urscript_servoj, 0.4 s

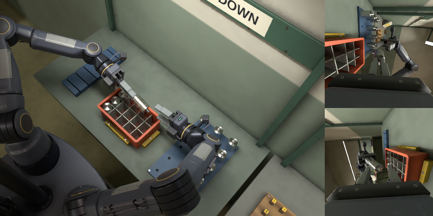R joints 27 35 14 99 50 73 -41, 462 -114 185, 0 98 -21, 0 -21 -98, 50. L joints 46 53 65 108 15 39 -7, 441 6 193, -1 -97 -25, 0 -25 97, 9. Torso joints 510. Base. Camera 79 -458 1138, 37 32 -87, 69 -72 3
servoj([0.4640, 0.6074, 0.2507, 1.7342, 0.8725, 1.2800, -0.7115]) # right
rq_move(140) # right
servoj([0.8011, 0.9281, 1.1322, 1.8858, 0.2542, 0.6725, -0.1305]) # left
rq_move(235) # left
set_torso([0.510])
set_base([0.000, 0.000, 0.0000])

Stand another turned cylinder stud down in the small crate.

servoj([0.3204, 0.5870, 0.1473, 1.5771, 0.6392, 1.2093, -0.4918]) # right
servoj([0.6212, 0.6832, 0.9685, 1.8337, 0.1553, 0.7480, 0.0755]) # left
rq_move(254) # left
set_base([0.000, 0.000, 0.0003])
